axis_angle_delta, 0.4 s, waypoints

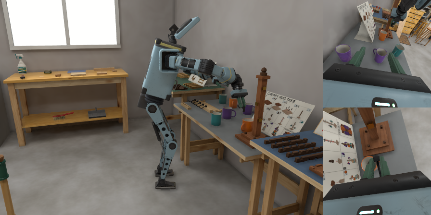R 528 -493 202, 15 -57 -81, -97 -26 0, 17. L 533 -4 246, 24 -92 -31, -97 -25 1, 66. Base. Camera -139 -2130 706, 5 95 -29, 100 -5 0

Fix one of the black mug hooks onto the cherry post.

right position: 2.5 -8.5 1.7; rotation: -0.39 -0.52 0.76 0.4; gripper: 0.0
left position: 0.0 0.0 0.0
base: 0.0 0.0 0.0
